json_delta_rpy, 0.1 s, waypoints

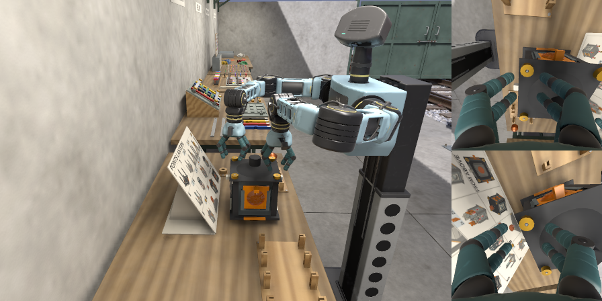R 491 3 210, 2 8 -100, -94 34 0, 57, tips 19 -37 131, 19 36 131, -19 34 131, -19 -34 131. L 337 118 226, 0 -8 -100, 100 5 0, 38, tips 19 27 131, 19 -27 131, -19 -25 131, -19 25 130. Base. Camera 492 1059 676, 2 -92 -39, -100 -2 0

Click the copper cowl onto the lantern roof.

{"right": {"position": {"x": -22.6, "y": -45.4, "z": 13.4}, "rotation": {"roll": -0.7, "pitch": -0.1, "yaw": -4.8}, "thumb": {"thumb_x": 0.0, "thumb_y": -0.5, "thumb_z": -0.1}, "index": {"index_x": 0.0, "index_y": 0.2, "index_z": -0.1}, "middle": {"middle_x": 0.0, "middle_y": 1.8, "middle_z": 0.0}, "ring": {"ring_x": 0.0, "ring_y": -0.8, "ring_z": 0.0}}, "left": {"position": {"x": -7.1, "y": 88.1, "z": 68.3}, "rotation": {"roll": 2.4, "pitch": 0.1, "yaw": 9.9}, "thumb": {"thumb_x": 0.1, "thumb_y": 0.4, "thumb_z": 0.0}, "middle": {"middle_x": 0.0, "middle_y": -1.6, "middle_z": 0.4}, "ring": {"ring_x": 0.0, "ring_y": 1.5, "ring_z": 0.4}}, "base": {"forward": -0.1, "left": 0.2, "turn_left": -0.1}}
